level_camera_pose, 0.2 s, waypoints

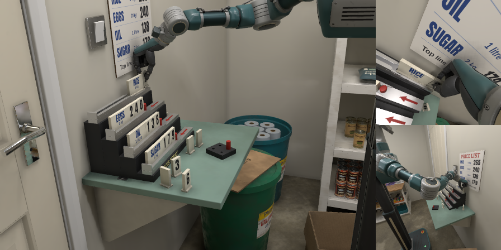R -165 315 1258, -10 99 1, -92 -10 39, 0, tips 15 36 124, 17 55 126, 7 45 62, -10 42 56, -22 42 51. Base. Camera 1331, -1 37 93, 100 4 0
R459579565490599501408490539000t500500500i500500500m500500500r500500500l500500500 B500500500

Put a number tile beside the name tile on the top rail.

R457579559488599503408488537000t503511497i502488496r500501500l501499501
